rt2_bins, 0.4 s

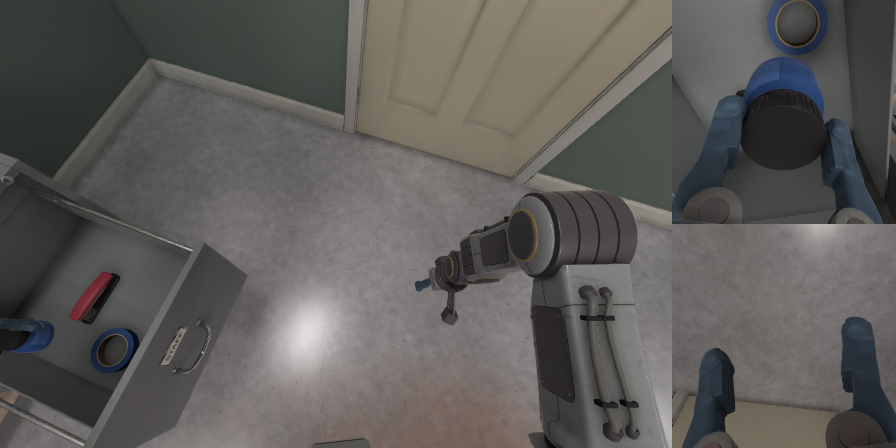R 324 -261 175, 0 0 -100, 0 100 0, 72. L 281 592 318, 0 0 -100, -57 82 0, 50. Base. Camera 216 -5 915, 36 -3 -93, -9 -100 0

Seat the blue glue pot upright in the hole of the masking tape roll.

0 128 129 99 128 128 128 0 128 128 99 128 128 128 112 128 128 128
